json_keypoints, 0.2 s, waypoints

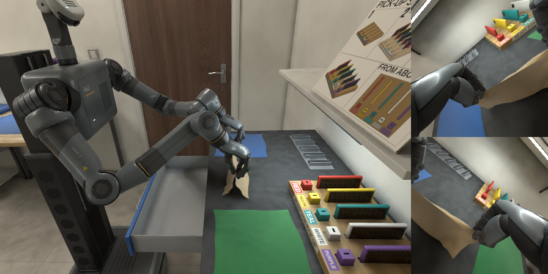R 638 -151 911, 0 1 -100, 100 -1 0, 0, tips 17 33 123, 24 48 124, 6 49 125, -13 48 121. L 636 44 912, 0 0 -100, -100 0 0, 0, tips 15 -45 121, 24 -55 125, 6 -58 123, -13 -51 121. Base. Camera 577 -812 1379, -6 89 -45, 100 4 -5
{"right": {"points": [638.1, -151.5, 1030.9, 628.2, -150.8, 910.9, 648.2, -150.9, 910.9], "thumb": [17.3, 33.3, 123.1], "index": [23.6, 48.2, 124.2], "middle": [5.6, 49.2, 124.7], "ring": [-12.6, 47.8, 120.9]}, "left": {"points": [636.6, 44.5, 1032.0, 626.4, 44.2, 912.0, 646.4, 44.2, 912.0], "thumb": [15.3, -45.0, 120.8], "index": [24.2, -54.7, 125.2], "middle": [5.6, -57.8, 122.9], "ring": [-12.9, -51.3, 121.1]}, "base": [0.0, 0.0, 0.000]}

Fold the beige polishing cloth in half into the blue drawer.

{"right": {"points": [633.7, -153.3, 1051.7, 623.6, -152.6, 931.7, 643.6, -152.7, 931.7], "thumb": [21.3, 66.7, 107.9], "index": [21.5, 28.5, 113.9], "middle": [5.6, 38.2, 118.7], "ring": [-12.8, 47.7, 121.0]}, "left": {"points": [631.6, 43.2, 1052.8, 621.3, 43.3, 932.8, 641.3, 43.2, 932.8], "thumb": [21.4, -69.7, 107.7], "index": [22.1, -33.4, 115.1], "middle": [5.6, -52.8, 120.5], "ring": [-13.1, -52.0, 121.1]}}
